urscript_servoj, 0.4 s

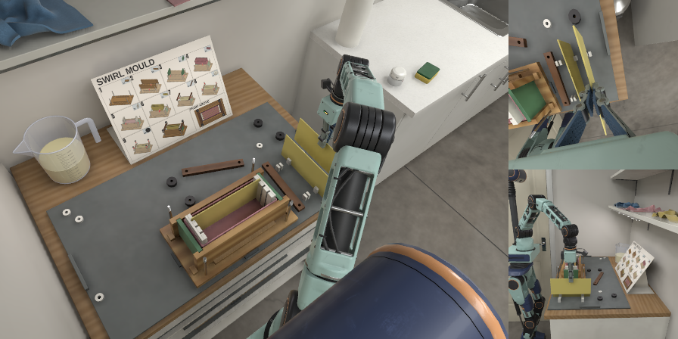R joints 51 45 2 71 0 65 -49, 425 -455 164, 0 3 -100, 0 -100 -3, 2. Torso joints 447. Base. Camera -1 222 1052, 42 -39 -82, -60 -80 8
servoj([0.8923, 0.7928, 0.0431, 1.2426, -0.0058, 1.1294, -0.8624])
rq_move(252)
set_torso([0.447])
set_base([0.000, 0.000, 0.0000])

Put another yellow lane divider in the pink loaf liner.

servoj([0.8359, 0.6145, 0.0099, 1.3102, 0.0253, 1.2412, -0.6668])
rq_move(255)
